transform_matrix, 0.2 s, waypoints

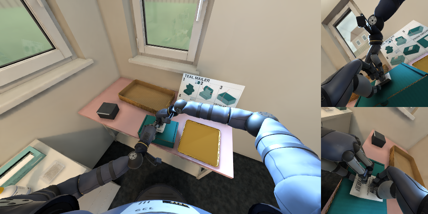R 518 13 860, -11 3 -99, 51 86 -3, 0, tips 15 44 124, 21 54 125, 4 49 124, -13 51 121, -28 53 109. L 465 38 881, 66 -26 -71, -68 21 -71, 20, tips 14 -29 125, 24 -63 125, 6 -63 125, -10 -40 66, -21 -39 60. Base. Head 2 48. Camera 128 2 1461, 67 2 -74, 3 -100 0
right matrix: -0.855 0.507 -0.109 0.518 0.507 0.862 0.027 0.013 0.108 -0.032 -0.994 0.860; gripper: 0.000; thumb: 0.015 0.044 0.124; index: 0.021 0.054 0.125; middle: 0.004 0.049 0.124; ring: -0.013 0.051 0.121; little: -0.028 0.053 0.109
left matrix: -0.326 -0.676 0.661 0.465 -0.945 0.205 -0.255 0.038 0.037 -0.708 -0.706 0.881; gripper: 0.020; thumb: 0.014 -0.029 0.125; index: 0.024 -0.063 0.125; middle: 0.006 -0.063 0.125; ring: -0.010 -0.040 0.066; little: -0.021 -0.039 0.060
base: 0.000 0.000 0.000
head: 0.034 0.838

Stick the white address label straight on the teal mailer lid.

right matrix: -0.855 0.507 -0.109 0.517 0.507 0.862 0.027 0.012 0.108 -0.032 -0.994 0.851; thumb: 0.016 0.056 0.119; index: 0.020 0.047 0.123; middle: 0.004 0.047 0.123; ring: -0.013 0.052 0.122; little: -0.028 0.054 0.109
left matrix: -0.326 -0.676 0.660 0.465 -0.945 0.205 -0.256 0.038 0.038 -0.707 -0.706 0.881; thumb: 0.015 -0.029 0.125
head: 0.036 0.837
